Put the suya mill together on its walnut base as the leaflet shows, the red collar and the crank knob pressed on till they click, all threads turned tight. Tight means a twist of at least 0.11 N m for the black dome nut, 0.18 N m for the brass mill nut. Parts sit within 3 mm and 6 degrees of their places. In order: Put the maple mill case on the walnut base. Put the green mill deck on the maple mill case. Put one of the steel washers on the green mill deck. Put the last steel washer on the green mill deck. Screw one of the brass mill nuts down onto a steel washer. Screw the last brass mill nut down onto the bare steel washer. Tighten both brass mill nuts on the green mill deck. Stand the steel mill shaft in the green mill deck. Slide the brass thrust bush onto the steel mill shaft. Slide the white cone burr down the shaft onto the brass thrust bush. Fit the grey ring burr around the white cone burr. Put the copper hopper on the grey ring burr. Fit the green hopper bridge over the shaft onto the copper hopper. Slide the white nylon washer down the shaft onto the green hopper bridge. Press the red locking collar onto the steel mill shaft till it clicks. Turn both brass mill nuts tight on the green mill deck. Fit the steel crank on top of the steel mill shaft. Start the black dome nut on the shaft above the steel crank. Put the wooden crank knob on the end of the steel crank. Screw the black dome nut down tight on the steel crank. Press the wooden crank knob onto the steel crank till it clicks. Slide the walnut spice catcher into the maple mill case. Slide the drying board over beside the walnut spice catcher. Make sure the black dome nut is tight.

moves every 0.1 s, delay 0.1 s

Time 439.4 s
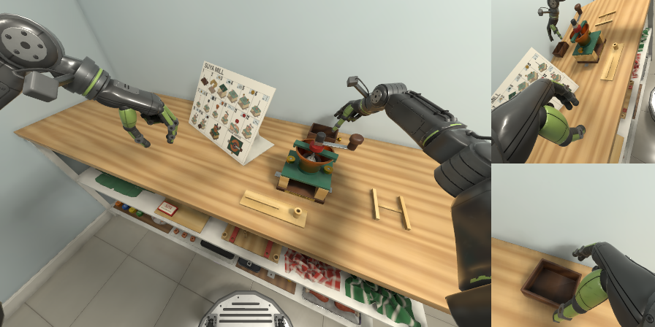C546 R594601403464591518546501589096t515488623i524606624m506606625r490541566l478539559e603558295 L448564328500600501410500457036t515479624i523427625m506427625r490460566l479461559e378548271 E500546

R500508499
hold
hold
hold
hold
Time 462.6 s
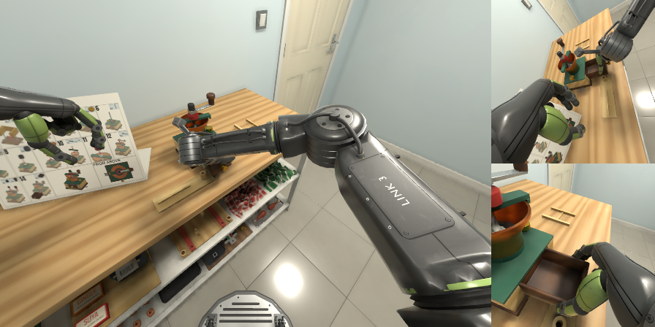C546 R474610359473590534575498566083t514498624i523597625m506597625r490543556l478542551e540548309 L422557309501600501459501409034t515477624i524429625m506428625r490459566l478461559e368549241 E500546

R488499514e485518497 Le499502500
R488499513e484517496 Le500500500
R490498511e484513496
R493498508e488509496 Le500500498
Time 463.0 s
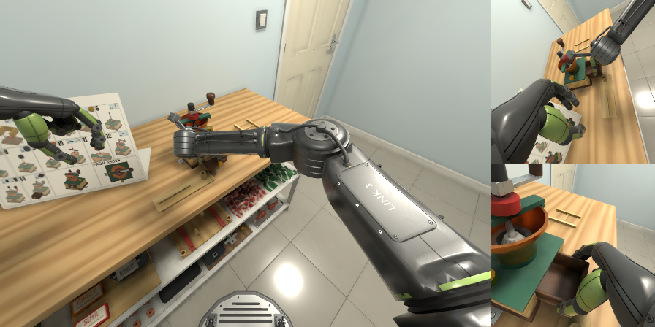C546 R469610365473590533575498566083t514498624i523597625m506597625r490543556l478542551e535555308 L422557309500600500459501409034t515477624i524429625m506428625r490459566l478461559e368550241 E500546

R497498504
hold
hold
hold
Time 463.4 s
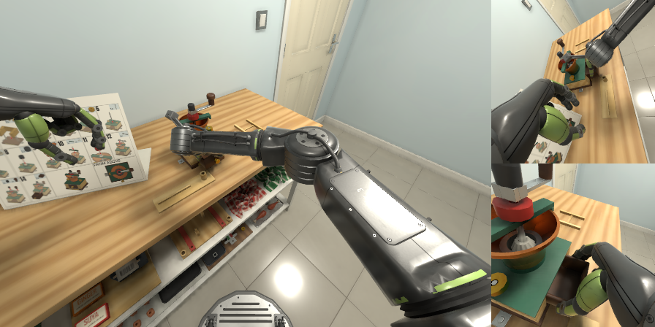C546 R466610367473590533575498566083t514498624i523597625m506597625r490543556l478542551e532557307 L422557309501600501459501409034t515477624i524429625m506428625r490459566l478461559e368550241 E500546

R501499499t501518501i500489502m500490501
Rt500507501i500496501m500496501
Rt500499500i500501500m500501500
Rt500497500i500503500m500503500
Rt500496500i500505500m500505500
